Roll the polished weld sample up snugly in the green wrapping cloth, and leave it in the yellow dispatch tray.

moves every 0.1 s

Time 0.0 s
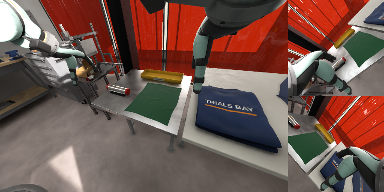C541 R526528295500600500537500593081t513490603i518589604m503590605e583489236 L444538328500600500464500407081t513510603i518411604m503410605e387504251

R501499498 L500498498
B505500500
B516499499
B530499498
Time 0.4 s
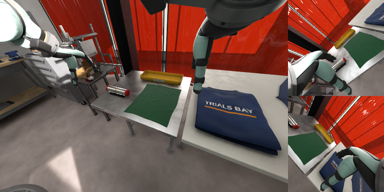C540 R526528295500600501537499593081t513490603i518589604m503590605e583490237 L444538329500600500463501407081t513510603i518411604m503410605e387504252

B542498497
R503501506 L504502506 B549498497
B550498497
B544498497
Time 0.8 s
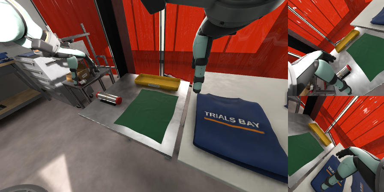C541 R526528295500600499537501593081t513490603i518589604m503590605e581489233 L444538328500600499464499407081t513510603i518411604m503410605e385503248

R498496493 B532499497
B517499498
hold
hold
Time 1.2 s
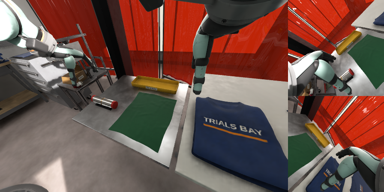C541 R525527294500600500537500593081t513490603i518589604m503590605e582489235 L443537327500600500464500407081t513510603i518411604m503410605e386503249

hold
hold
hold
hold
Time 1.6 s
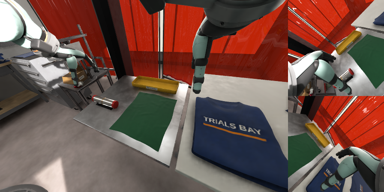C541 R526528295500600500537500593081t513490603i518589604m503590605e583489236 L444538328500600499464500407081t513510603i518411604m503410605e387504251

hold
hold
hold
hold
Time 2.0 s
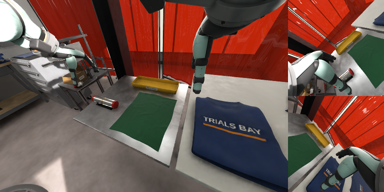C540 R526528295500600500537500593081t513490603i518589604m503590605e583489236 L444538328500600500464500407081t513510603i518411604m503410605e387504251

R501511500500499500500t500505501i500495501m500494500 L496509507t500499500e493512513
R501524499501498500500t500511501i500489501m500489500 L492520514501501500500t500490503i500507502m500504501e488519518
R500532500501498500500t500508501i500488501m500488500 L489527519501502500500t500499501i500502501m500502500
R500537499501498500500t500505500i500496500m500495500 L487531521501502500500t500491502i500504501m500503500
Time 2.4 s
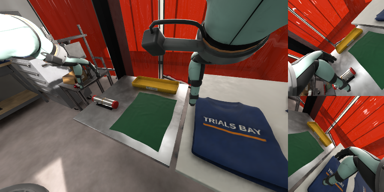C540 R526540295500600501534499594067t513499605i518577606m503578605e585493239 L440548335501600500462501408080t513506605i518415605m503413606e383510256

R500542498502497500500t500504500i500497500m500496500 L486535523501502500500t500502500i500499500
R500545498502497499500t500509501i500495500 L485538526501503500500
R500547499501497499500t500501500i500499500 L484540527501503500500i500499500
R500548499501497500500t500509500i500496500m500497500 L483540528502502500500
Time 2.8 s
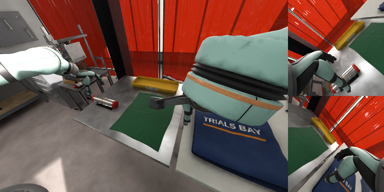C540 R526561295501600503530496595059t513504605i518575606m503576605e587500246 L433566348501600501458502409080t513507604i518414605m503414605e381516264

R500547499502497500500t501520498i500488499m500492499 L483539527502502500500
R501544499502497500500t500498500i500501500m500501500 L485537526502502500500
R500540498501497500500m500503500 L486533523502502500500
R500535498501498500500 L488529520
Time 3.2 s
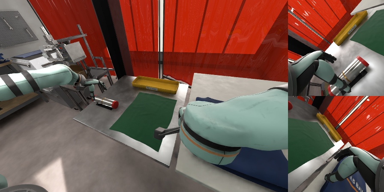C541 R525580295501600506526494596056t513506605i518574606m503575605e587509253 L426582359502600503455503411080t513507604i518414605m503414605e381525272

R500528498501498500500t500495499 L490523516501501500500
R501520499501498500500 L492517512
R501510499 L496508506
hold
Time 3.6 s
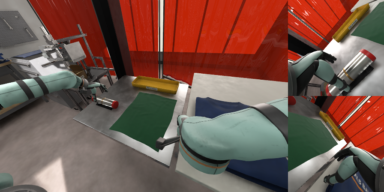C541 R526588295501600507524493597060t513503604i518575606m503576605e586514257 L424589364502600503454504411080t513507604i518414605m503414605e381532277

hold
hold
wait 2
L500497498
R501498498 L501496498
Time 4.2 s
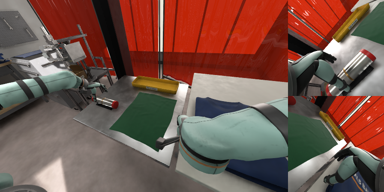C541 R526588295501600507524493597060t513503604i518575606m503576605e586515257 L424589364502600503454504411080t513507604i518414605m503414605e381532277

R501497498 L501496498
hold
hold
hold
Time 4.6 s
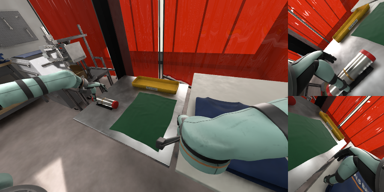C541 R526588295501600507524493597060t513503604i518575606m503576605e586514257 L424589364502600503454504411080t513507604i518414605m503414605e381531277

L501508498t500494500i500503500m500504500
L502517498t500488500i500509500m500510500
L502522499t500488500i500510500m500512500
L502524499t500489500i500510500m500511500
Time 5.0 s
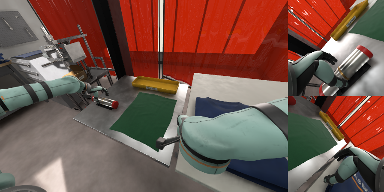C541 R526588295501600507524493597060t513503604i518575606m503576605e586514257 L424597364502600503454504411058t513495605i518424606m504425605e381534278

L502520498501499500500t500488500i500510500m500512500
L502514498t500494500i500510500m500507500
L501506498t500501500i500503500m500505500
Lt500493499i500503499m500503499
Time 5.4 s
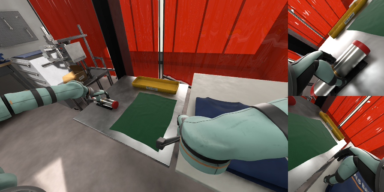C540 R526588295501600507524493597060t513503604i518575606m503576605e586514257 L425603364502600504455505411048t513492605i518431606m504432606e381537279

L500500499t501476496i500512498m500507498
Lt503463489i499521496m500511497
Lt503460487i499523495m500513497
Lt504461486i499525494m500516496
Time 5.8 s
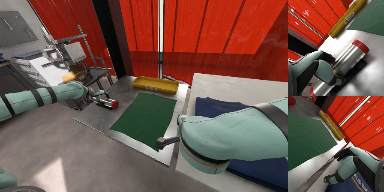C541 R526588295501600507524493597060t513503604i518575606m503576605e586514257 L425603364502600504455505411043t513488604i517432605m503432605e381537279

L501496499i500526494
L502490498t503463487i500525494
L503482497t502466490i500523495m501515497
L505479496t502470492i500520496m501513497
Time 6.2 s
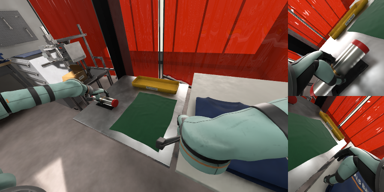C541 R526588295501600507524493597060t513503604i518575606m503576605e587514256 L425599363502600504455504411043t513488604i518432605m503432605e381535278

L508481495t501474494i500517497m501511498
R501499498 L516487491t501479496i499514498m500509498
L526494486t500481497i499512499
L541498479t501482497i499511499
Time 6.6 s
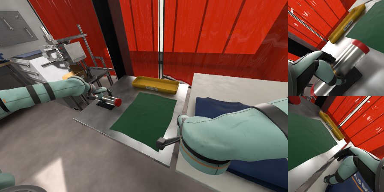C541 R526588295501600507524493597060t513503604i518575606m503576605e587514256 L435596359502600504455504411044t513489605i517432605m503432605e381534278

L555499472499500500500t501477495i500514498
L565499467499501500500t502470492i500518496m500512497
L570499465t503464489i500522495m500514497
L569499466t503462487i499524494m501515496
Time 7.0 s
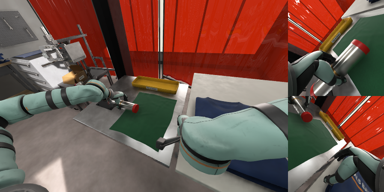C541 R526588295501600507524493597060t513503604i518575606m503576605e586514257 L463596345501600504454504411043t513488604i518433605m503432605e384543286

L565500467
L555500472t503465489i499522495
L544501477t502468491i500520496m500513497
L529502484t502471493i500518497m500512498
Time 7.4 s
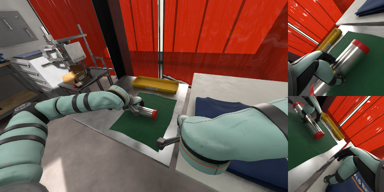C541 R525588295501600507524493597060t513503604i518575606m503576605e586514256 L485598334502600503454504411043t513488605i518432605m504432605e398556300

L515505491500501500500t502475495i500515498m500510498
L508509495t501478496i500513498m500509498
L505512496t501480496i500512498
L503511497t501480496
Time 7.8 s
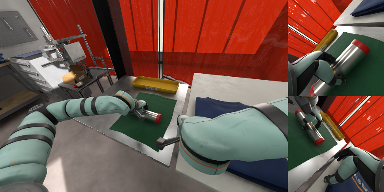C541 R525588295501600507524493597060t513503604i518575606m503576605e586514257 L489603332501600503454504411044t513489605i518432605m504432606e402561303

L503507497t502475495i499515498m500510498
L502503498t502469492i499519496m500512497
Lt503466490i499521496m500514497
hold
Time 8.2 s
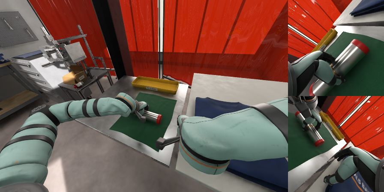C540 R526588295501600507524493597060t513503604i518575606m503576605e586514257 L490604332502600504454504411042t512487604i517432605m503432605e403563304

hold
L499501498t503468491
R500498499 L499502498t502476495i500516498m501510498
R498498499 Lt501492499i500505499m500504499
R496498499500501500500 Lt500501500i500499500m500499500
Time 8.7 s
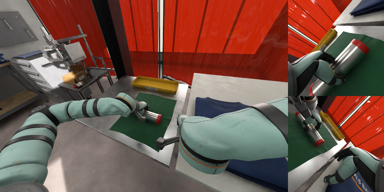C540 R525588295501600507524493597060t513503604i518575606m503576605e586514257 L489605332502600504454504411043t512487604i517432605m503432605e403563304

R495498499 L500501498499499500500t500501500i500499500
R494498498500501500500 L500498498t500502500i500498500m500498500
R493499498499501500500 L500493498t500502500i500497500m500497500
R491499499499501500500 L500487498t500507500i500494500m500494500
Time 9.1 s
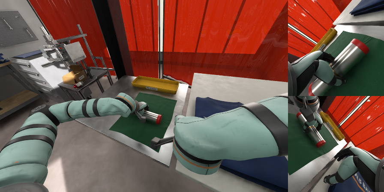C541 R522588295502600506525494597060t513503604i518575606m503576605e583514258 L489604332502600503454503411048t512490604i517430605m503430605e403562303

R490499500500502500500 L500475498t500508500i500493500m500493500
R488499501499502500500 L498465498i500496500m500496500
R484501503499502501500 L492469496t500503500i500499500m500499500
R479503505499502501500 L484479492500502501500
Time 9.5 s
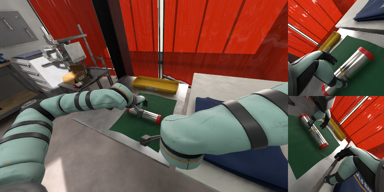C541 R516588296502600504528496596060t513503604i518575606m503576605e576514261 L488593331502600503454503411061t512497604i517424605m503424605e401555303

R475505506498503501500e479512513 L468488486500504501500
R474506507499503501500 L455494481499506500500
R475507507499502500500 L454500479499507500500
R478508505499502500500 L461504481499507501500
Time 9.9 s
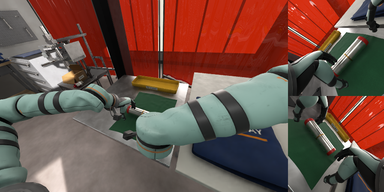C541 R505591299501600501532498595060t513503604i518575606m503576605e565518266 L471590324502600502447503415061t512498604i517424605m503424605e385540286

R484511504 L473510487499505501500t501499500
R490513504 L483515493499503501500
R493518505 L491521498
R494521504 L496525501
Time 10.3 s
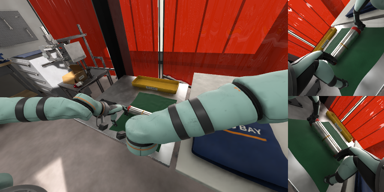C541 R499598302501600500533499594060t513503604i518575606m503576605e558523269 L462597321501600501443501418060t513497604i517424605m503424605e381532277

R496519502 L498523501
R499516500 L499518500
R501511500 L501512499
R501507499 L501507499
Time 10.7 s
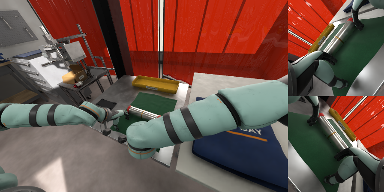C541 R498606303501600501533499594060t513503604i518575606m503576605e556528271 L461606321500600501443501418060t513497604i517424605m503424605e381537279

R501504499500500501500 L501503499
hold
hold
hold
Rt500507500i500496499m500495500 Lt500494500i500505500m500505500
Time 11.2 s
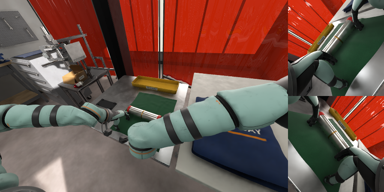C541 R498607303500600501533499594060t513503604i518575606m503576605e556529272 L461607322500600501443501418060t513497604i517424605m503424605e381538281

R501500500 L500500500
Ri500495500m500495500 L501500501i500505500m500505500
R501500500t500506500i500494500m500495500 Lt500494500i500505500m500505500
R501500501t500506500i500494500m500495500 L501500501t500494500i500505500m500505500
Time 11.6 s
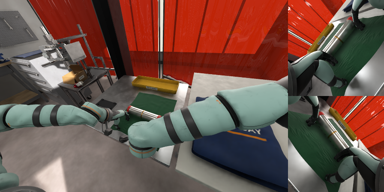C541 R498607304500600501533499594049t512508604i518570605m504571605e557529271 L462607322500600501443501418051t512493604i517430605m503429605e381539281

R502500501i500495500m500495500 L501500501i500505500m500505500
R502500501t500504500i500495500m500495500 L502500501t500495500i500505500m500505500
R502500501t500504500i500495500m500496500 L502500501t501495500i500505500m500505500
R502500501t500504500i500495500m500496500 L501500501t501495500i500505500m500505500
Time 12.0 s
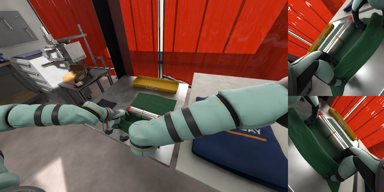C541 R499607305500600501533499594039t512513604i518564605m504565605e557530271 L462607323500600501443501418041t512489604i517436605m503434605e381540281

R502500501t501504500i500496500m500496500 L501500501i500505500m500505500
R502500501t501504500i500495500m500496500 L502500502t500496500i500505500m500505500
R501500501m500496500 L502500502t500496500i500505500m500505500
R501500502t500504500i500495500m500496500 L502501501t500496500i500505500m500505500
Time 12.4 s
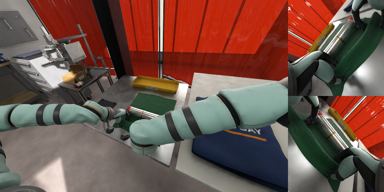C541 R499607306500600501533499594031t513517604i518560605m504560605e557530271 L463607324500600501443501418031t512485604i518441605m503440605e381541282

R502500502i500495500m500496500 L501501501t500496500i500506500m500505500
R502500501t500503500i500495500m500496500 L501501502t501496500i500506500m500505500
R502501501t500503500i500495500m500496500 L501501502t500496500i500506500m500505500
R502501502t500503501i499495500m500496501 L501501501t500496500i500506500m500505500
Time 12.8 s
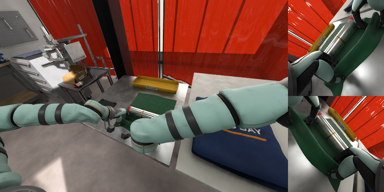C541 R500607307500600501533499594023t513520604i518555605m504555605e558530272 L463607325501600501443502418021t513481604i518447606m503447605e382542283

Rt500504501i499495500m500496501 L501501501t500496500i500506499m500505500
R502501501t500504500i500494500m500495500 L501501501t500496500i500507499m500505500
R502501501t500506500i500494500m500494500 L501501501t500496500i500506500m500505500
R502501501t500506500i500494500m500494500 Lt500496500i500505500m500505500
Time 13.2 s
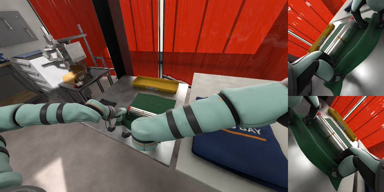C541 R500606308500600501533499594013t513524605i518549606m504549605e558530272 L464607326501600501443501418011t512477604i518453606m503453605e382543284

R501501501t500506500i500493500m500495500 L501501501t500496500i500506499m500505500
R501501500t500506499i500493499m500494499 Lt500496500i500506499m500505500
R501501500t500506500i500493498m500494500 L501501500t500496500i500505499m500505500
Rt500505500i500494498m500495500 Lt500495500i500504499m500505500
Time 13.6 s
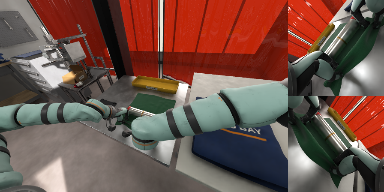C541 R500606308500600501533499594000t512530605i518542605m504542605e558530272 L464607326500600501443501418001t512473604i518459605m503459605e382543284

R501500499t500505500m500496500 L500500499
R500495497t501509497i499495498m500497498 L499495497t501495500
R499490495t503523490i498486493m501492495e501497499 L498489495t501494500
R498485493t505535480i496477487m501487492e500493498 L498484493t500493499
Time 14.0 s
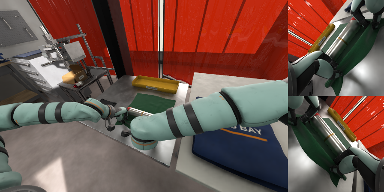C541 R500605307500600501533499594000t512531605i518541605m505541606e558529271 L464605325500600501443501418000t513470605i519459605m503461606e382541282

R498484491t506538477i497475485m500485491e500493498 L498484492t500492499
R499489494 L498490495t501490497i498508497m501504498
Lt503476490i497517492m501508495
Lt505465479i495525485m502513491
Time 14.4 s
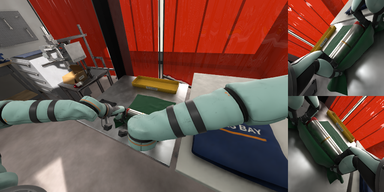C541 R499601306500600501533499594000t512533605i518541605m504540606e558527270 L463601324501600501443501418000t513469605i518459605m504461606e381537281

Lt506461476i495527483m501514490
L500498498m501514491
hold
hold
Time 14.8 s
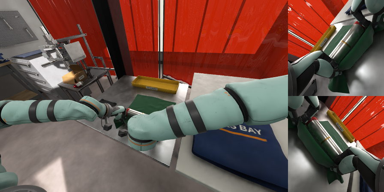C541 R499601306500600501533499594000t512533604i518541605m504540606e558526270 L463601323501600501443501418000t513467605i519459605m503462605e381537280

hold
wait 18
Lt506463477
R502494502 L502494503
R505487509 L506486510499500500500
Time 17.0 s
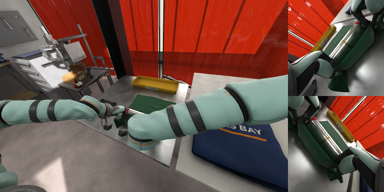C541 R499600306500600501533499594000t512534604i518541605m503540606e559526270 L463600324500600501443501418000t512467605i519460605m503462605e382537281

R509483516 L510481516
R511482520 L512481520e511510517
R512486522499500500500 L512485522500500501500e513514520
R513491523 L513491523499500501500e515520522
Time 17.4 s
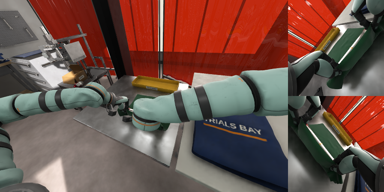C541 R503593315500600500533500594000t512534604i518541605m503540606e562524269 L468593333500600500443499418000t512467605i519460605m503462605e385542287

R513495524499500501500 L513495524e516519521
R513497525499500501500 L513498524500500501500
R513499523499500501500 L513499523499500501500
R513502521499500501500 L512501522499500501500
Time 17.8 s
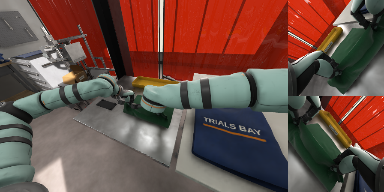C540 R509593326499600497533503594000t512534604i518541605m503540606e565527270 L474593344498600497443497418000t512467605i519460605m503462605e393549296

R511503518499500500500 L510502518500500501500
R508504513499500500500 L508504513500500501500
R504503508 L505504508
L502501502500499500500
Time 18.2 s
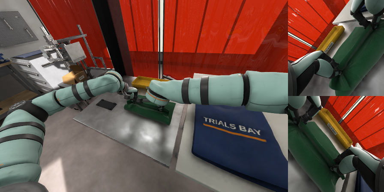C540 R513595333499600495533505594000t512534604i518541605m503540606e565530270 L477595351497600496443495418000t512467604i519460605m503462605e398553300

R501499499
hold
hold
hold
hold
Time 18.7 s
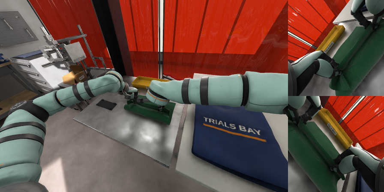C540 R513596333499600496533505594000t512534604i518541605m503540606e565531270 L477595351497600496443495418000t512466604i519460605m503462605e398553301

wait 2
R501498500t506534479i497476486m501487492 L501499501t506465479i495524485m502512492
R502499502t503520490i498489494m500498496 L502499504t503479490i498511494m501501497
R504501507500500501500t501496499i500511501m500514499 L505500508501501500500t501504499i499491500m500482502
R506501511t500482501i499520501m500518500 L507502511t501519501i500480501m500475502
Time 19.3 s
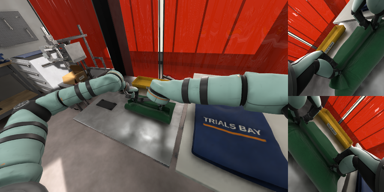C540 R514596335498600495533505594000t513535603i521543605m503544605e565532271 L478596353497600496443495418000t511465604i516456605m503456606e400555302

R507501509t500478501i496522500m501520500 L506501510t502521501i502480500m500480500
R507498505501500500500t500484501m500512500 L505497506i501484499
R507488499503500499500t500494500i499505499 L502487501502500499500t500506499i500494499m500497498
R509479493505500498500t500498500 L500478496504500497500t500501500
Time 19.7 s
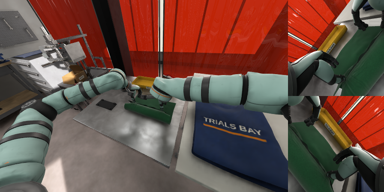C541 R516595338499600497533503594035t513515605i517564605m503563605e566531270 L480595357498600497443496418036t512485604i518436605m503437605e402555303

R513477487506500498500 L499480492506500495500
R517480483505500498500t500501500e522488491 L500488487507500493500
R525482478505500498500t500501500 L505495474509501489500
R534484472505500498500 L509499461511502485500
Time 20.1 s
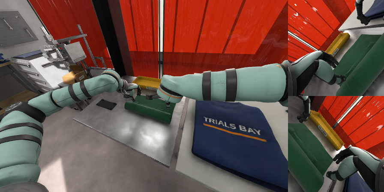C541 R524586331502600506533494594035t513515604i518563605m503563605e576524265 L481589351510599509443513419035t513485605i517436605m503437605e395553298

R539486466504500498500 L512500452511503482500
R540488465503501499500 L514501447511504481500
R534490471503501499500 L513501453509504483500
R526492478502500499500 L510501465506503487500
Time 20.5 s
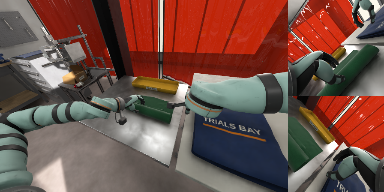C540 R540581318503599513533487593035t513516604i518563605m503563605e592517254 L487590331536590523446541426035t513485605i517436605m503437605e385556289

R515496487 L506500481503501493500
L502499494501500497500
hold
hold
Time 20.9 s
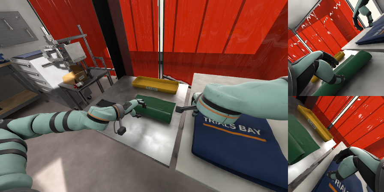C540 R544580315504599513533486593035t513516604i518563605m503563605e596516251 L488590326543587525448546428035t513485605i517436605m503437605e384560287

hold
Lt513494500i501491501m500496501
Lt534478494i502471496m500481503
Lt543461481i504456486m500462499
